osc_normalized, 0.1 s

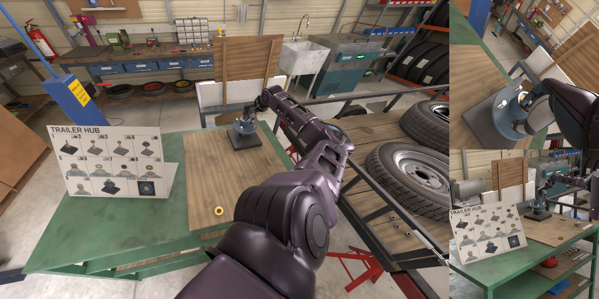R 326 -634 1026, 2 0 -100, 88 -48 2, 19, tips 13 15 104, 13 58 105, 6 37 62, -8 34 55, -18 33 50. Base. Head -57 47. Camera 92 -69 1465, 37 -57 -73, -84 -55 0

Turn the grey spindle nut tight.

[0.012, -0.032, 0.002, 0.002, 0.002, 0.024, 0.46, 0.000, 0.000, 0.000, 0.000, 0.000, 0.000, 0.000, 0.000, 0.000, 0.000, 0.000, 0.000, 0.000, 0.000, 0.000, 0.000, 0.000, 0.000, 0.000, 0.000]
